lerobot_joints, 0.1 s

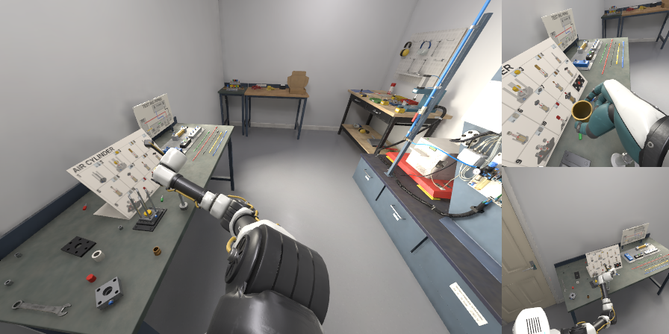R joints 25 43 84 12 -62 93, 581 -580 1050, 69 14 -71, 18 -98 -1, 26, tips 15 18 124, 15 73 125, 7 45 63, -10 42 56, -22 42 51. Torso joints 391. Base. Head -74 35. Camera 22 -91 1510, 21 -79 -58, -96 -27 1
{"j1.pos": 24.9, "j2.pos": 42.9, "j3.pos": 83.9, "j4.pos": 12.1, "j5.pos": -62.5, "j6.pos": 93.1, "grip.pos": 27, "thumb_x.pos": 14.7, "thumb_y.pos": 18.2, "thumb_z.pos": 124.1, "index_x.pos": 15.3, "index_y.pos": 73.3, "index_z.pos": 125.2, "middle_x.pos": 6.6, "middle_y.pos": 45.3, "middle_z.pos": 62.6, "ring_x.pos": -9.9, "ring_y.pos": 42.3, "ring_z.pos": 56.0, "little_x.pos": -21.9, "little_y.pos": 42.0, "little_z.pos": 50.6, "t1.pos": 390.9, "forward.pos": 0.0, "left.pos": 0.0, "turn_left.pos": 0.0, "pan.pos": -74.5, "tilt.pos": 34.8}

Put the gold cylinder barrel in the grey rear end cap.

{"j1.pos": 30.3, "j2.pos": 36.7, "j3.pos": 89.4, "j4.pos": 3.9, "j5.pos": -74.5, "j6.pos": 94.7, "grip.pos": 11, "thumb_x.pos": 16.0, "thumb_y.pos": 36.2, "thumb_z.pos": 120.4, "index_x.pos": 17.3, "index_y.pos": 55.4, "index_z.pos": 121.2, "middle_x.pos": 6.6, "middle_y.pos": 45.4, "middle_z.pos": 62.4, "ring_x.pos": -10.4, "ring_y.pos": 41.9, "ring_z.pos": 56.7, "little_x.pos": -21.5, "little_y.pos": 42.1, "little_z.pos": 50.4, "t1.pos": 390.9, "forward.pos": 0.1, "left.pos": 0.1, "turn_left.pos": 0.0, "pan.pos": -74.4, "tilt.pos": 34.9}
